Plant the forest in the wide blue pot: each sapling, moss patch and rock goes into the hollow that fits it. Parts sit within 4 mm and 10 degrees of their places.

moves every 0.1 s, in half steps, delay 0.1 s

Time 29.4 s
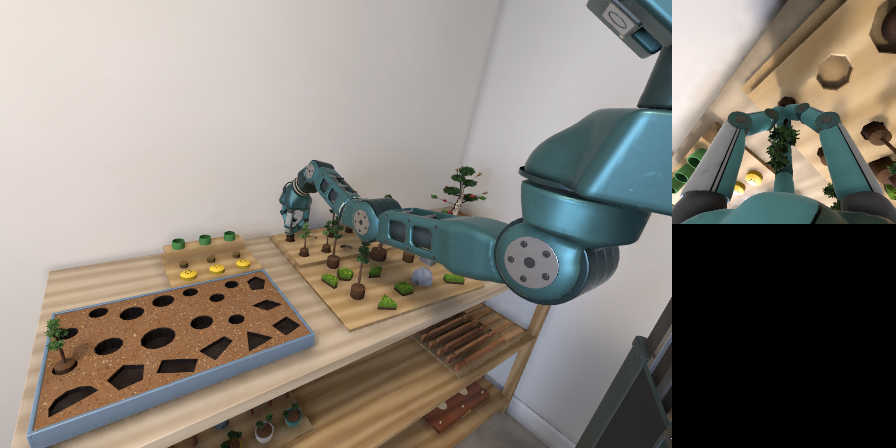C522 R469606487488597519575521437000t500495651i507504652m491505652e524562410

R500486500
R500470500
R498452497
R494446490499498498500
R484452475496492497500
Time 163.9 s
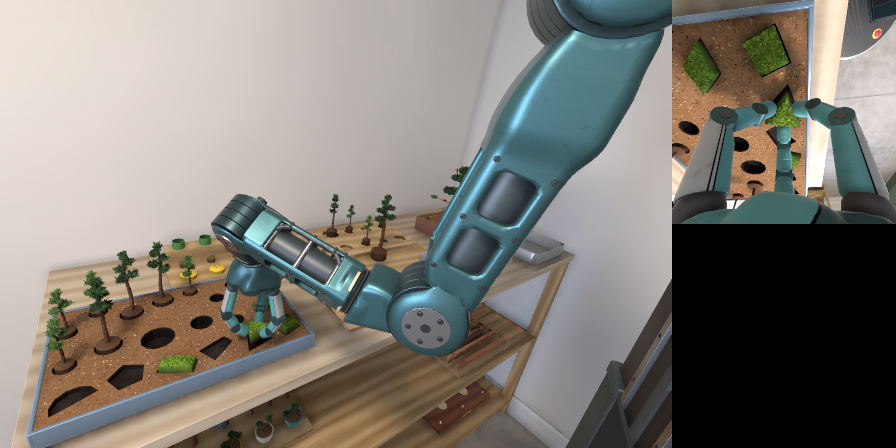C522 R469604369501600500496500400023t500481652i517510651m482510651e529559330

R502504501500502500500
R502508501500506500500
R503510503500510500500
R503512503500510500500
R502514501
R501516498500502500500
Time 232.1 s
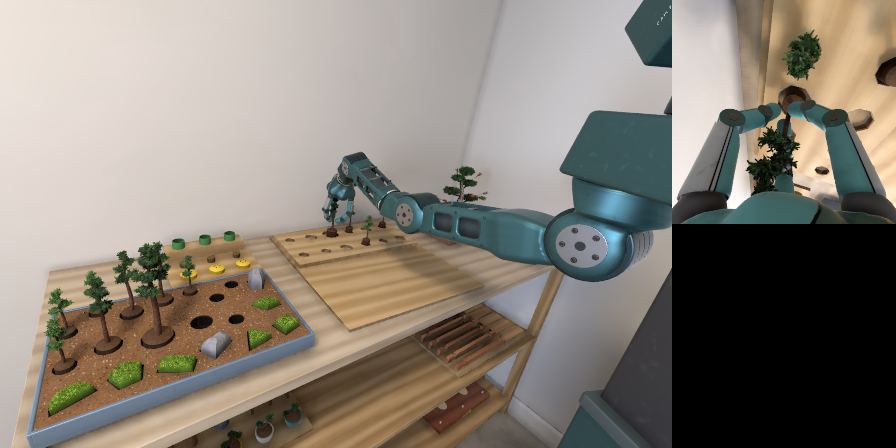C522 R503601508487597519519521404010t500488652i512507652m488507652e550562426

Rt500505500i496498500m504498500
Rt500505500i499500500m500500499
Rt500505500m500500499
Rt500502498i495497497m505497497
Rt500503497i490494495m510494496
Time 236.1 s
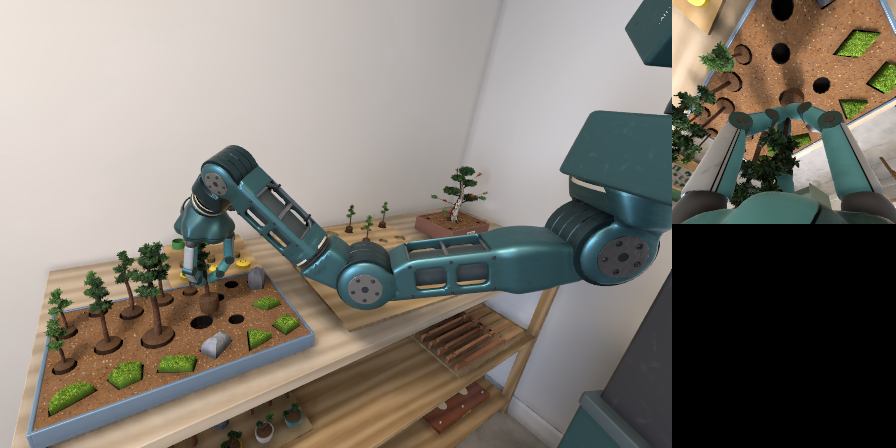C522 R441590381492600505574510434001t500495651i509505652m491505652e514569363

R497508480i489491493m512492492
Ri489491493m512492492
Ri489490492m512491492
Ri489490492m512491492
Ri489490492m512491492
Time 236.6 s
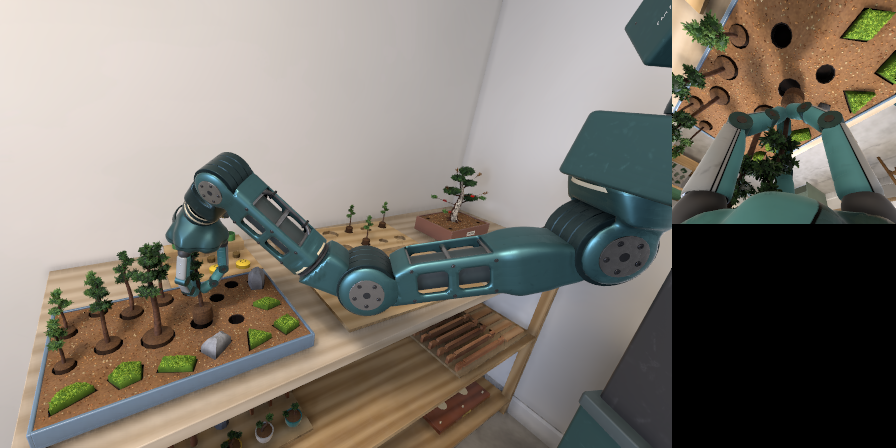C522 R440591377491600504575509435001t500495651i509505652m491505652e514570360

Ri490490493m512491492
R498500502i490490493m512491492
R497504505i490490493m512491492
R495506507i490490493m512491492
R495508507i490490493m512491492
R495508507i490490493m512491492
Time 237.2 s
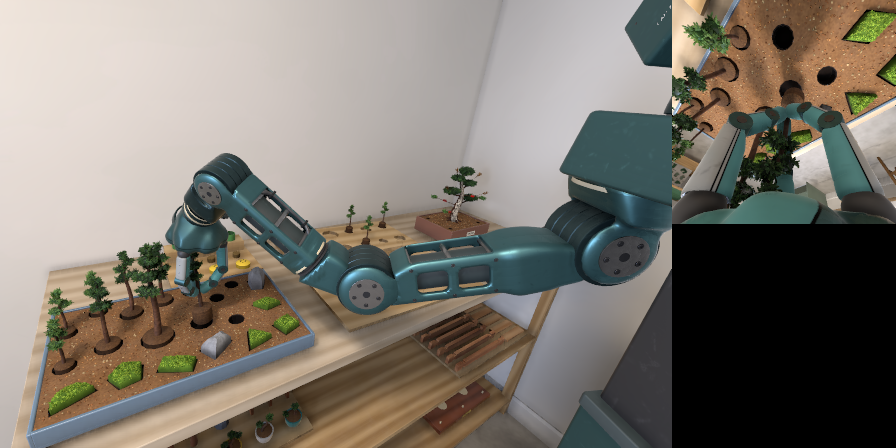C522 R439592378491600504575509435001t500495651i509505652m491505652e514570361

R497508505i490490493m512491492
R498510502i490490493m512491492
R500510502i490490493m512491492
R500512502i490490493m512491492
R500512502i490490492m512491492
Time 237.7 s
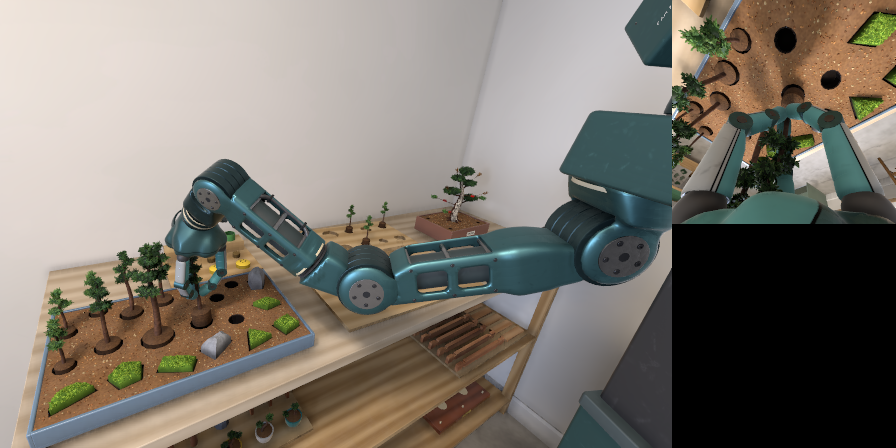C522 R438595379491600504575509435001t500495651i509505652m491505652e515570362

R500512500i490490492m512491492
R500510500i490490492m512491492
R500512500i490490493m511491492
R502512500i490489493m511491492
R502512500i490489493m511491493
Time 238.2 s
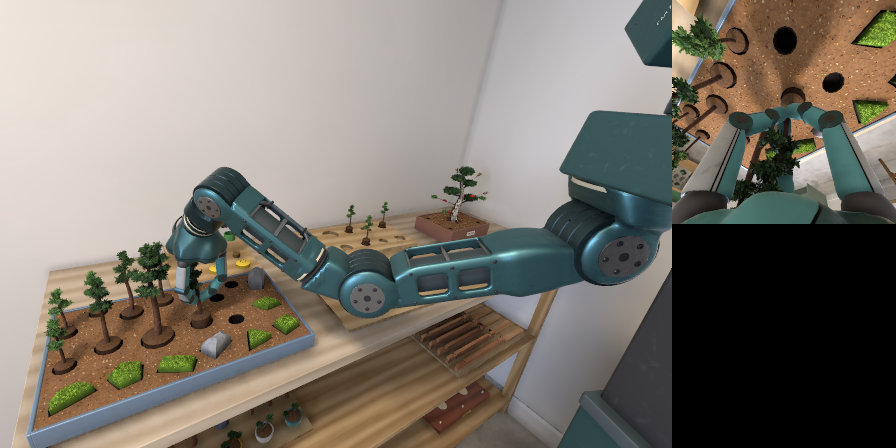C522 R438598379491600504575509435001t500495651i509505652m491505652e515572362

R500508500i490489493m511492493
R500504500i490489493m511492493
Ri490489493m511492493
Ri490489493m511492493
Ri490490493m511492493
Rt500501499i495495497m505496497
R500502500t500499500i501500500m500500501
Rm499500500
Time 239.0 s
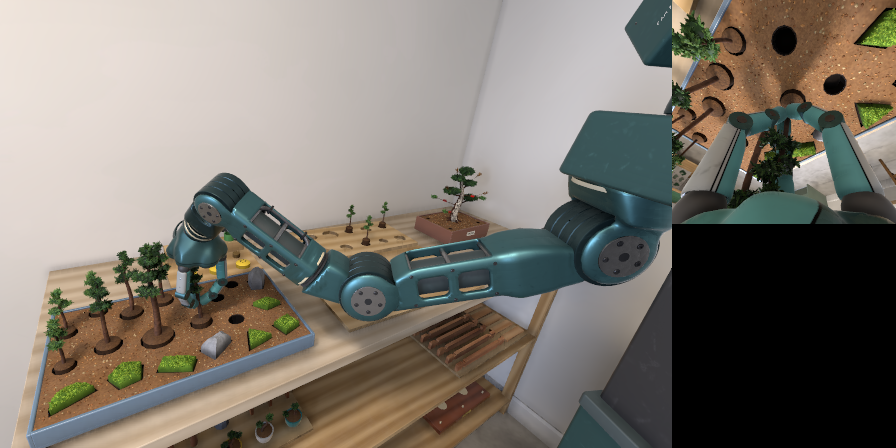C522 R438599379491600504575509435001t500495651i510506652m491505652e516573362

Rt500498500i501501499m499501499
Rt500497500i501501499m498501499
Rt500496500i503502499m497502499
Rt500488501i508505500m492505500
Rt500483501i512507500m488507500
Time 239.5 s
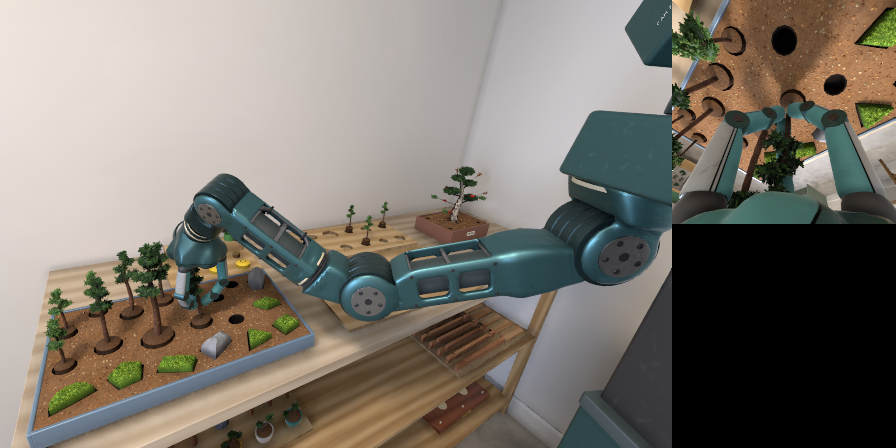C522 R438600379491600504575509435007t500492651i512507652m488507652e516573362

Rt500480501i515508501m485509501
Rt500481501i515509501m485509501
Ri509505501m491505501
Ri505503500m495503500
hold
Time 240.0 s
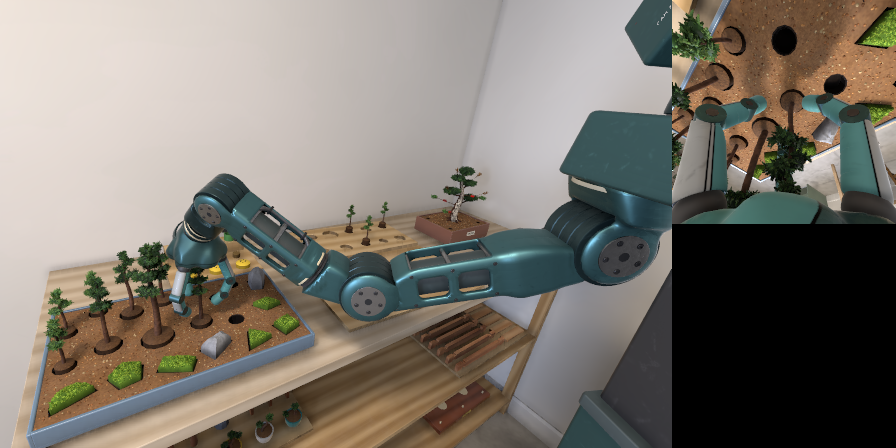C522 R438600379491600504575509435052t500466653i530517653m470517653e516573362

R502496500
R502492500
R500488500
R500484500
R500480500
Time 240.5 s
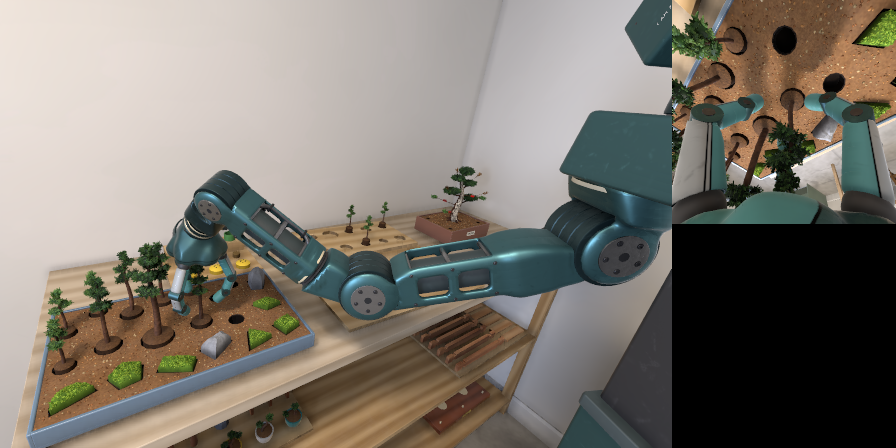C522 R438598379491600504575509435056t500464653i532518653m468518653e515573362

R500468500
R500454500
R502434500
R502414500
R502404500t500505500i495497500m504497500
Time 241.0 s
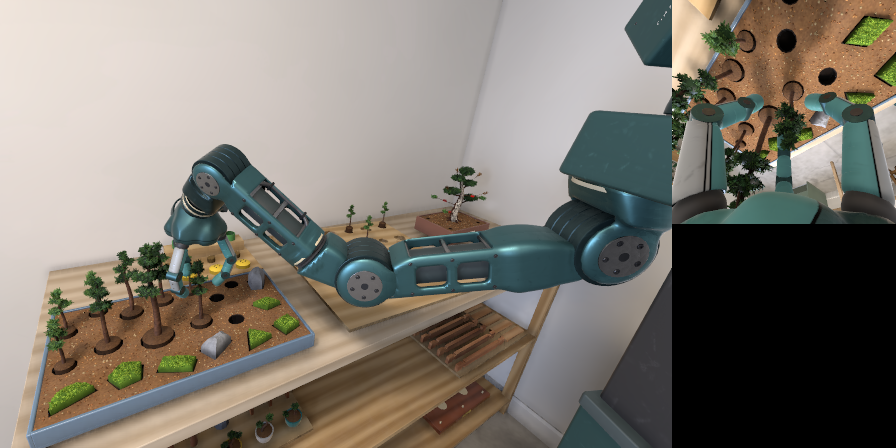C522 R438587379491600504575509435056t500464653i532518653m468518653e513567362

R502404502t500504499i495497499m505497499
R506422511500502498500t500502500i498499500m502499500
R514442524500506498500t500502500i498499500m502499500
R528468544500510498500t500505499i495497499m505497499
R543486564500514498500t500501500i498499500m502499500
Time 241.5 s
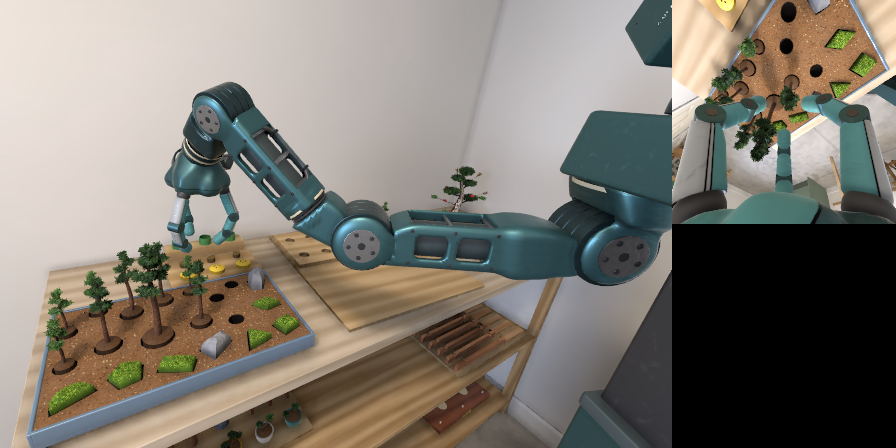C522 R440567382492600504574509433047t500468652i528516652m472516652e510551363

R554502582499518496500i501500500m500500501
R562508593499520496500m498501501
R567510598499520496500
R569512598500520498500
R569514596500522498500
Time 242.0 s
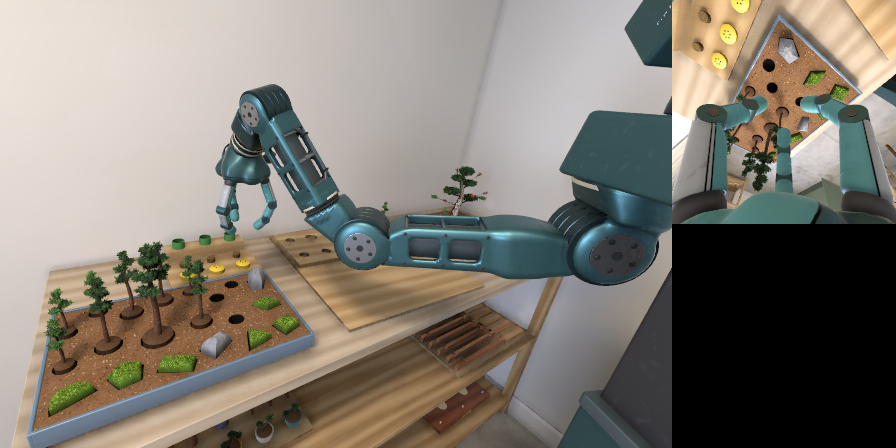C522 R456567404495600504562507422046t500469652i527516652m473516653e513558375

R569514596500522498500
R569514596499520496500
R569516596499520496500
R569516596500520498500
R571516596500522498500
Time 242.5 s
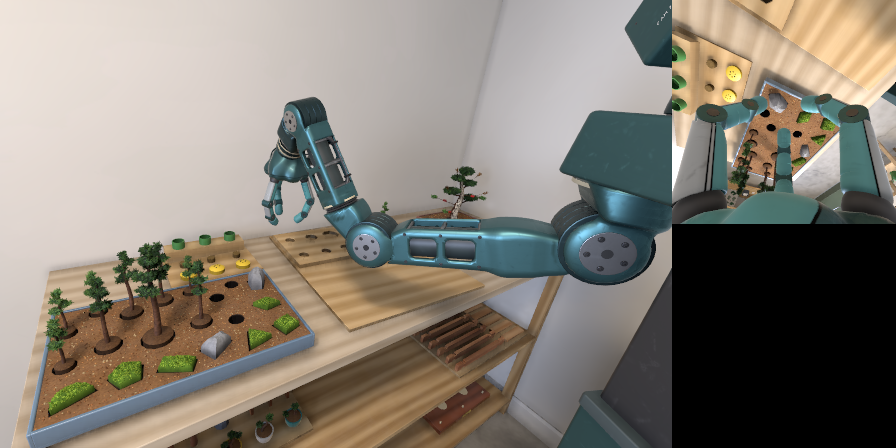C522 R473571428497600504547505412046t500469652i527516652m473516653e520565390

R572516593498522498500
R574514591498522498500
R576514591500520498500
R576514591500520500500
R578514590498520500500
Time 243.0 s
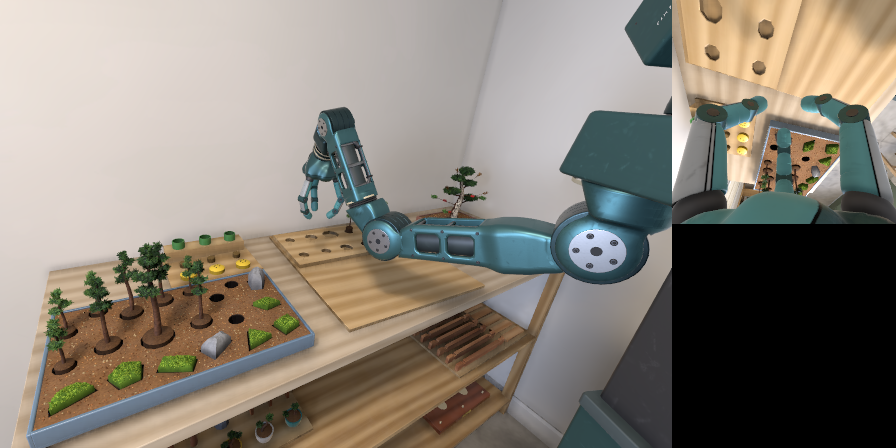C522 R493575451499600503530504405046t500469652i527516652m473516653e530569405

R578514588498522500500
R580514588498522498500
R579514586500522498500
R579516586500520500500
R579518586500520500500
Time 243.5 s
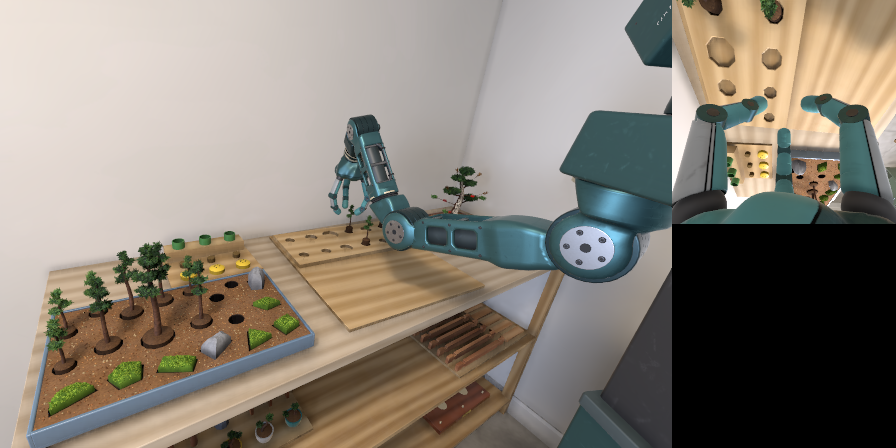C522 R513579474500600502511502401046t500469652i527516652m473516653e543569419

R574518581498518500500
R567520572500518500500
R552520556500514500500
R537516540500510500500
R522508525500506500500
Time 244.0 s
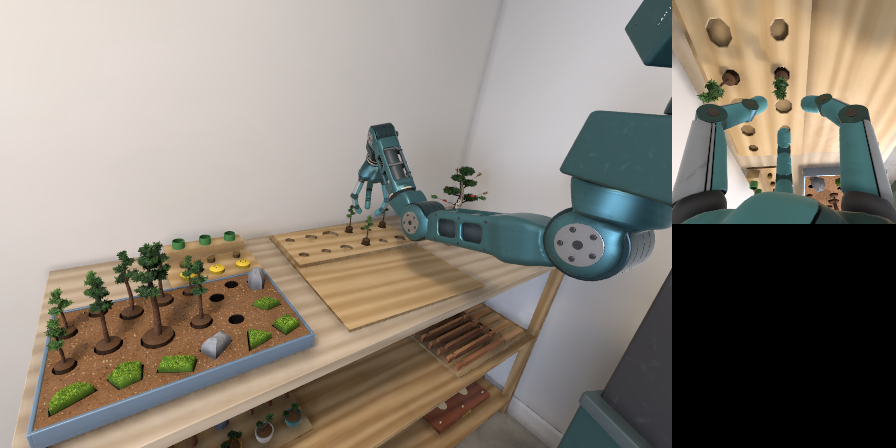C522 R530584492500600500496500400046t500469652i527516652m473516653e554567428

R510504511
hold
hold
hold
R498512498
R498528498
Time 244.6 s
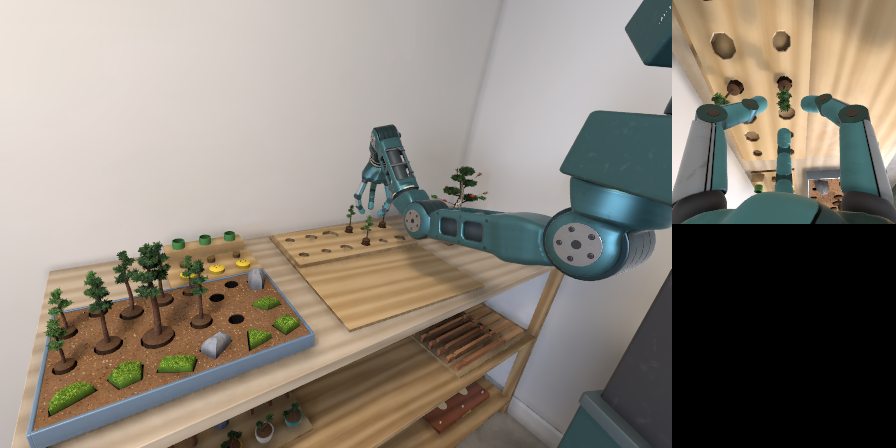C522 R532585494500600500494500400046t500469652i527516652m473516653e556566429

R498550498
R500564498t500502500i498499500m503498499
R500574500t500508500i493496500m508495499
R500570500t500512500i490494500m511494500
R500558500t500512500i490494500m510494500
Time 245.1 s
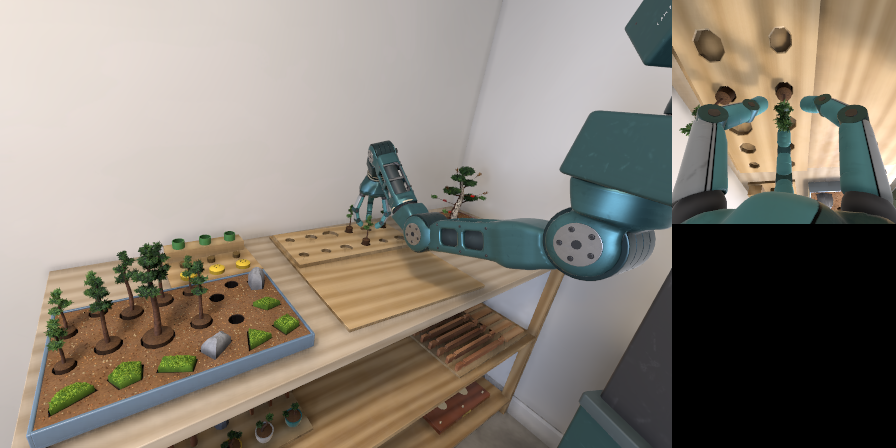C522 R532598493500600500494500400041t500471652i526515652m475514652e558575426

R500540500t500505500i495497500m503498500
R500520500t500504499i495497498m505497498
Rt500502500i498499500m502499500
Rt500501500i499499500m501499500
Rt500503498i496498498m504498498
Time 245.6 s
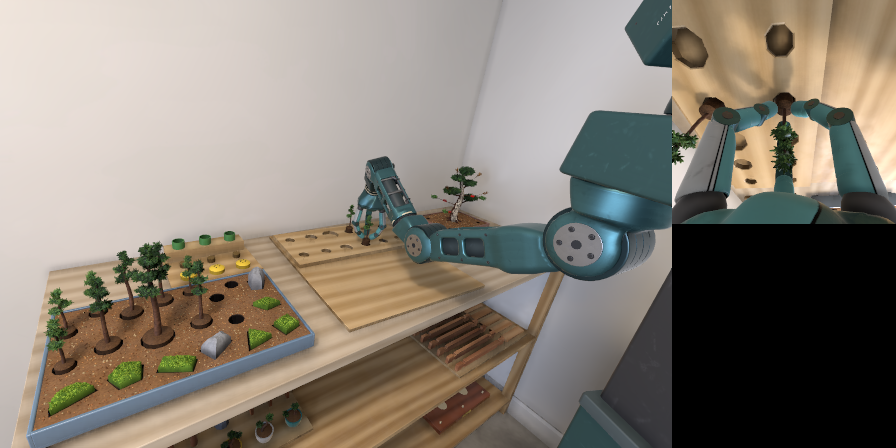C522 R531607494500600500494500400018t500483652i516509652m485509652e559580424

Rt500504500i497498500m503498500
R500500500
Rm502499501
Rt500504501i497498501m503498501
Rt500504500m504498500
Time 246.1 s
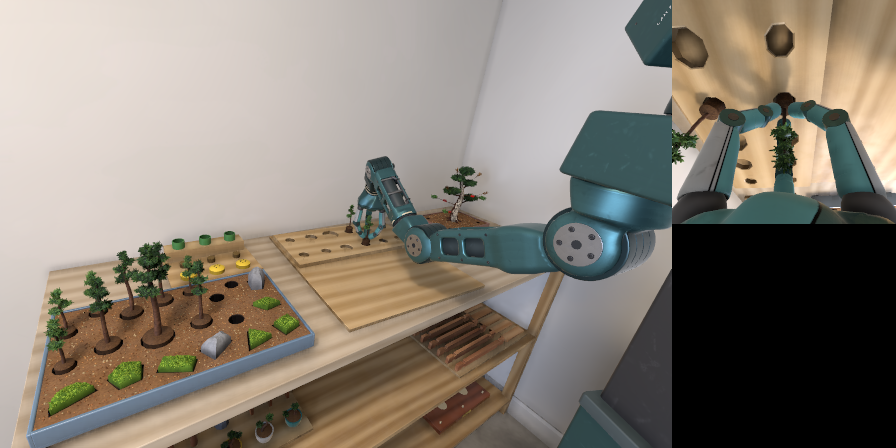C522 R531607494500600500494500400011t500487652i513507652m488507652e559580424

Rt500505500i496498500m504498500
Rt500505500i495497500m505497500
Rt500505500i495497500
Rt500501499i498499499m501499499
Rt500504497i494497496m505497496
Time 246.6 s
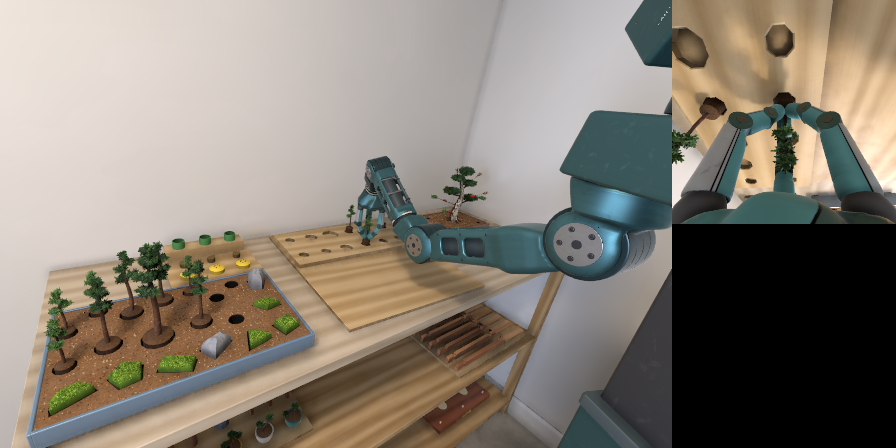C522 R532606494500600500494500400001t500492654i509505654m492504654e559579424

Rt500507495i490494493m509495493
Rt500509495i488493493m511494493
hold
hold
R500486500
R500470500
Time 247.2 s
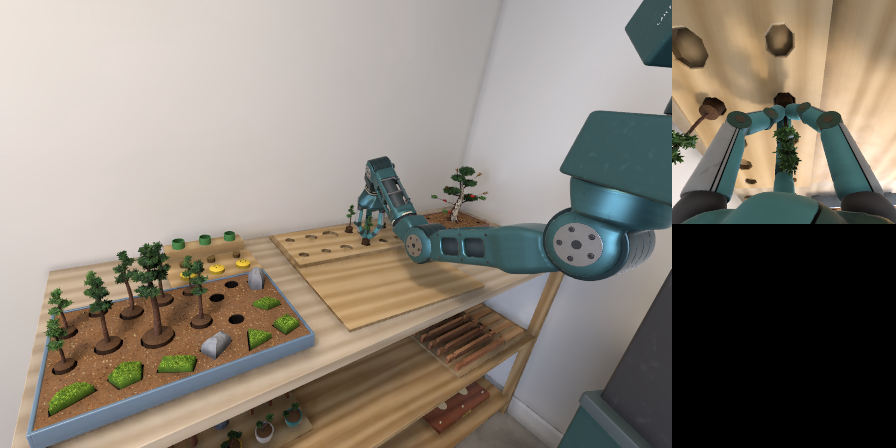C522 R531607494500600500494500400000t500493652i508505653m493504652e559580424

R495452497
R488444490500498500500
R472450476
R455464463500496500500
R434476446500494500500
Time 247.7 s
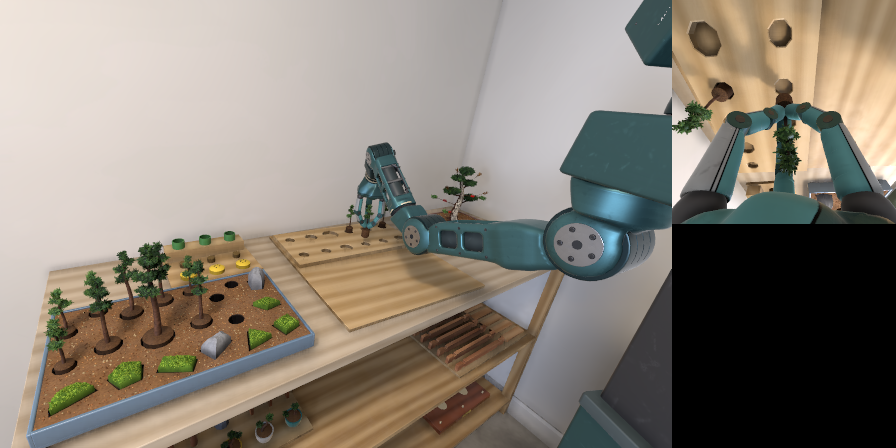C522 R529596491499600500495500400000t500493652i508505653m493504652e556574426

R422482436500492500500
R415486429500490500500
R415486425500490502500
R415486425500492502500
R417488425500492502500
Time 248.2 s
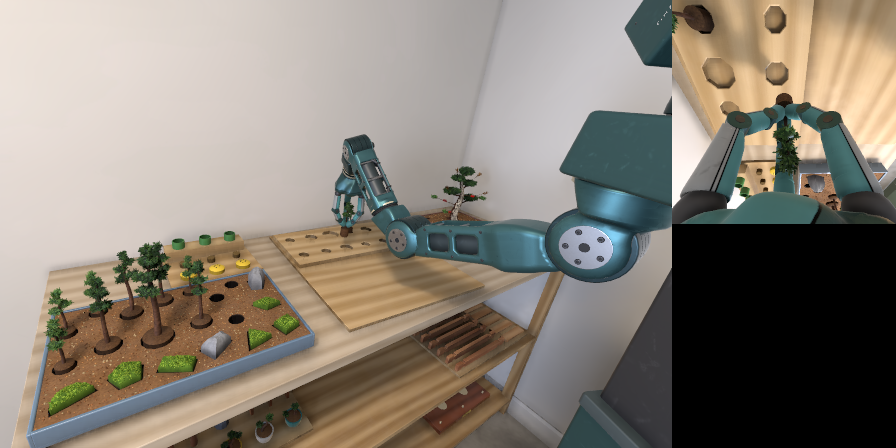C522 R509591476499600501502501400000t500493652i508505653m493504652e544574417

R415490425500490502500
R415492425500490502500
R416494425500492502500
R416494423501492504500
R416492423501490504500
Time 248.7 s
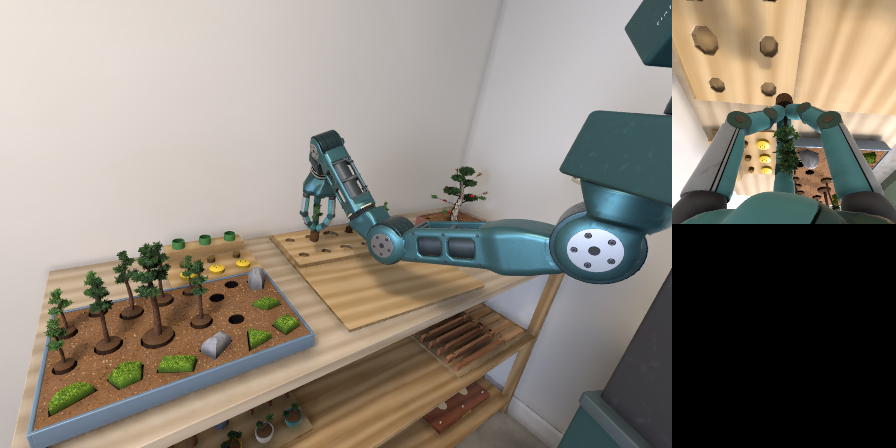C522 R488589457497600501510502400000t500493652i508505653m493504652e532572406

R416490423503490504500
R418492422503490504500
R418492420503490504500
R422496420503490504500i488493492
R423498417503490504500
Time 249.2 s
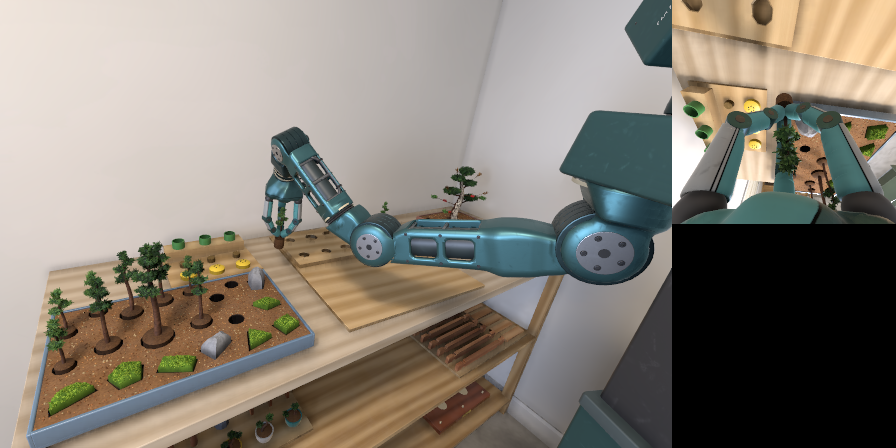C522 R466587437495600503518504402000t500493652i508505653m493504652e522566393

R429506413501490504500
R434512410501490504500
R446524408500490502500
R454532406502490500500
R465536415502492500500
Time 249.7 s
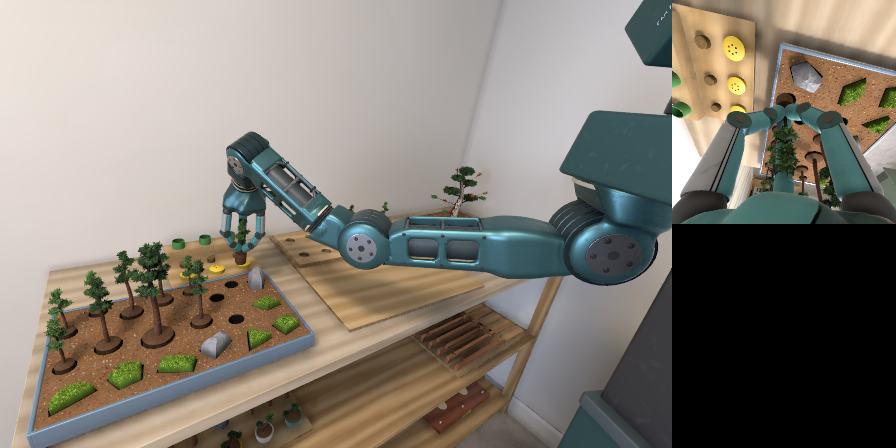C522 R448589415492600504527506404000t500493652i508505652m493504652e515561379

R474532427500492500500
R483524446
R488518464500496500500
R493510481
hold
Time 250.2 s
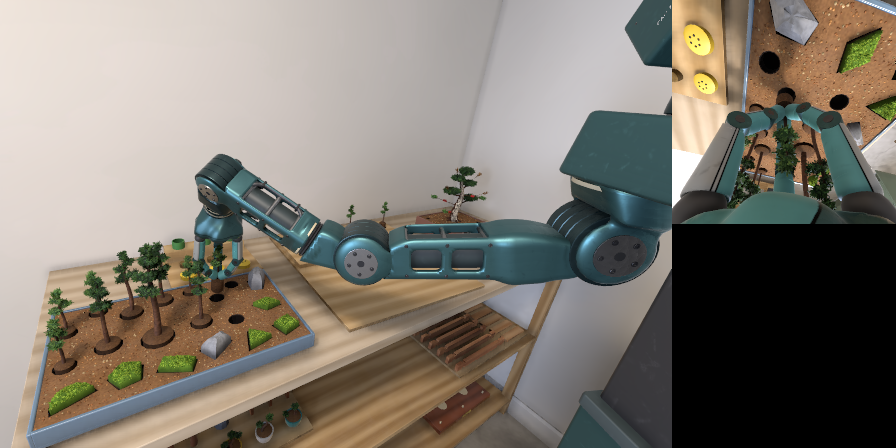C522 R441597398492600504532506406000t500493652i508505652m493504652e513562369

hold
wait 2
Rm509495495
hold
hold
R505508503
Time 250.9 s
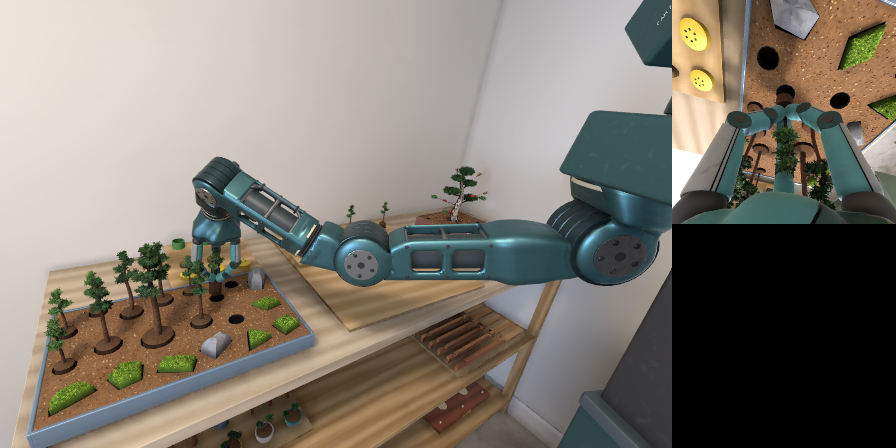C522 R441597397492600504533507406000t500493652i508505652m493504652e513562369

R507518505
R505530505
R500532502
R500530500
R500524500
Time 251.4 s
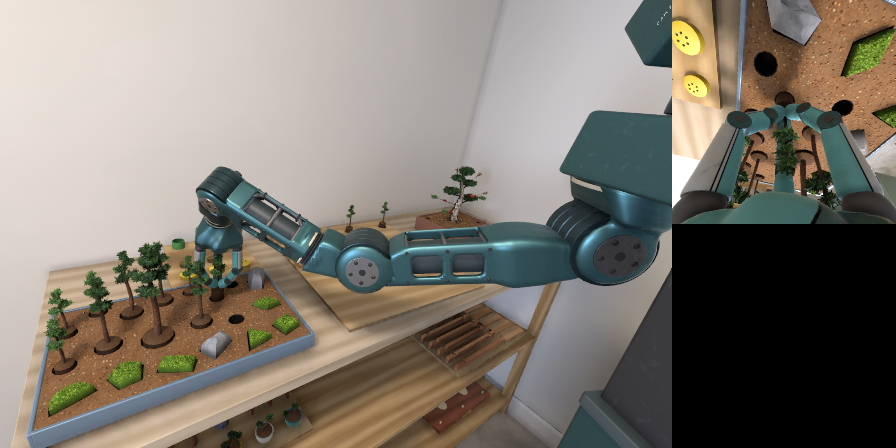C522 R442602398492600504533507406000t500493652i508505652m493504652e514566369

R500512500
hold
hold
R500502500t500506497i491495495m507496496
Rt500502499i497498498m502498499
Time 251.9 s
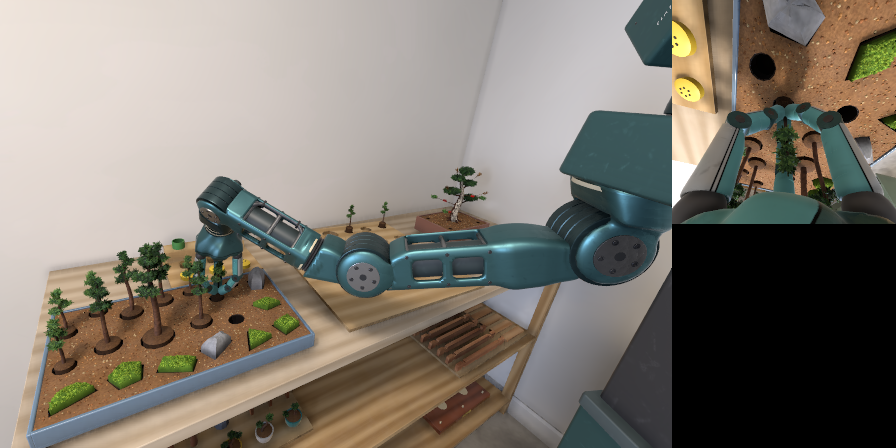C522 R442605398492600504533507406000t500493652i508505652m493504652e514568369

Rt500499500i501500500m499500500
Rt500499500i501501500m499501500
Rt500498500i501501500m498501500
Rt500498500i502501500m498501500
Rt500494500i504503500m495503500
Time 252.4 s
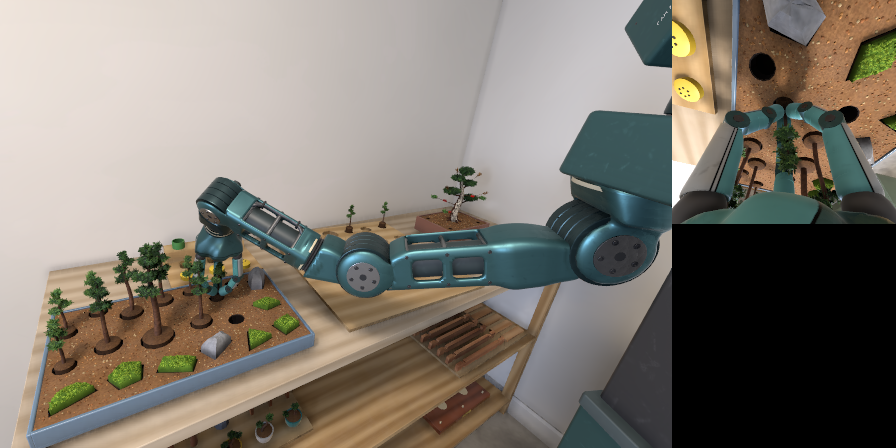C522 R441606398492600504533507406004t500491652i510506653m491505652e514568369

Rt500488500i509505500m491505500
Rt500484500i513508500m486508500
R502498500t500484500i514508500m485508500
R502494500t500489500
R500488500i505503500
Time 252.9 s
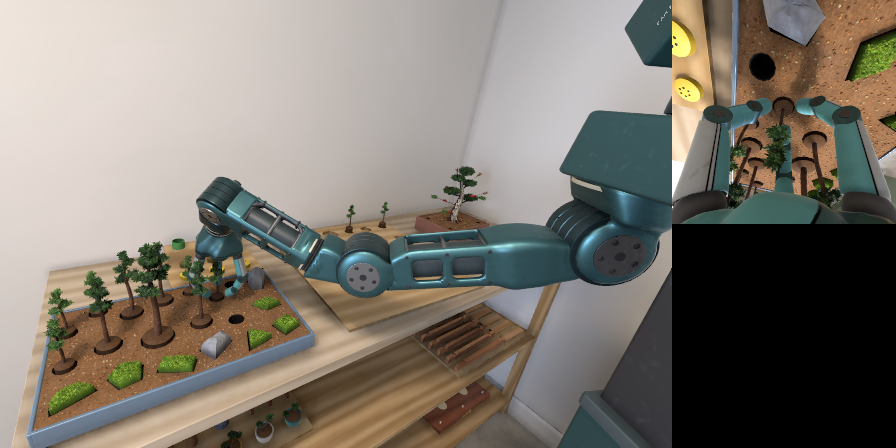C522 R442605398492600504533507406038t500472652i524514652m477513652e515568369

R500484500
R500480500
R500468500
R500454500
R500436500
